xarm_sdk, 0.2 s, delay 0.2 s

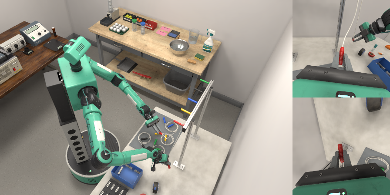R 461 -695 169, 56 -26 -78, -63 48 -61, 14. L 508 -448 209, 19 -94 -29, -98 -20 1, 14. Camera -19 -1276 1723, 29 59 -75, 91 -41 3
right.set_servo_cartesian([460.9, -695.0, 168.7, -142.1, 6.3, -122.8])
right.set_gripper_position(109)
left.set_servo_cartesian([507.6, -447.8, 209.0, 178.6, -73.3, -77.2])
left.set_gripper_position(110)

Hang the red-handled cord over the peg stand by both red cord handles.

right.set_servo_cartesian([464.6, -692.1, 166.3, -142.6, 6.8, -123.2])
right.set_gripper_position(0)
left.set_servo_cartesian([506.2, -448.6, 207.1, 178.4, -73.3, -77.0])
left.set_gripper_position(0)
